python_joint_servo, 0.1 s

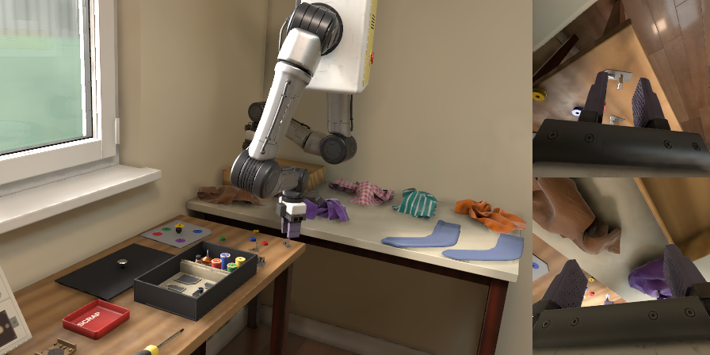R joints -12 -5 18 123 0 -110 20, 290 -312 198, 0 0 -100, -62 -78 -1, 94. L joints 17 16 -102 99 13 -80 -44, 96 -5 48, 0 0 -100, -60 80 0, 33. Torso joints 621. Base. Camera -171 1535 638, 22 -94 -26, -97 -24 6
right.servo_j([-0.213, -0.083, 0.309, 2.152, -0.007, -1.921, 0.350])
right.gripper.move(0.094)
left.servo_j([0.293, 0.280, -1.776, 1.733, 0.235, -1.403, -0.769])
left.gripper.move(0.033)
torso.move(0.621)
base.move(0.000, 0.000, 0.000)

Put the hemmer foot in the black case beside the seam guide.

left.servo_j([0.291, 0.280, -1.776, 1.723, 0.234, -1.393, -0.771])
